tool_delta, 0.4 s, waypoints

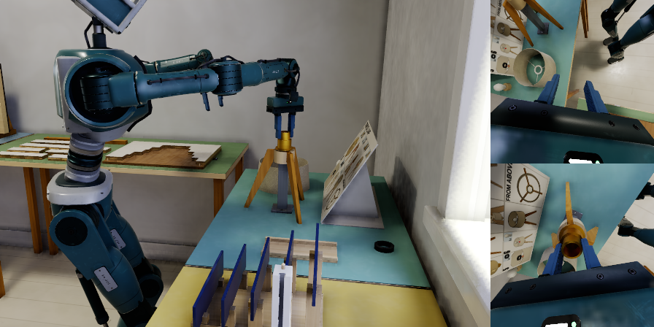R 129 292 1416, 1 100 1, -90 1 -43, 34. L -121 249 1757, 20 84 -50, -92 34 21, 48. Base. Camera 553, 0 27 96, 100 -1 0

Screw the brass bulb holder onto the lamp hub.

R501502502499500599491 L500499500500500500500 B500500500
